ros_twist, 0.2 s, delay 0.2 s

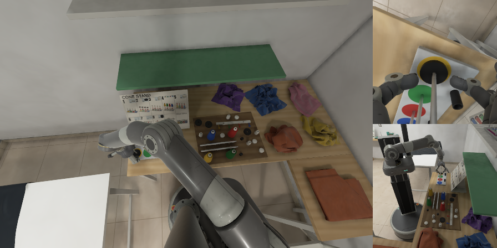R -188 594 39, 16 -1 -99, 10 100 1, 52, tips 0 -40 161, 30 110 168, 0 36 163, -30 110 168. Base. Head 59 64. Camera -28 210 976, 23 37 -90, 86 -52 0

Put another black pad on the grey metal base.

twist: {linear: {x: 0.049, y: 0.022, z: 0.202}, angular: {x: -0.08, y: 0.11, z: 0.43}}
gripper: {position: 0.052}
thumb: {thumb_x: 0.000, thumb_y: 0.000, thumb_z: 0.000}
index: {index_x: 0.000, index_y: 0.000, index_z: 0.000}
middle: {middle_x: 0.000, middle_y: 0.000, middle_z: 0.000}
ring: {ring_x: 0.000, ring_y: 0.000, ring_z: 0.000}
cmd_vel: {linear: {x: 0.000, y: 0.000}, angular: {z: 0.00}}
head: {pan: 0.00, tilt: 0.00}
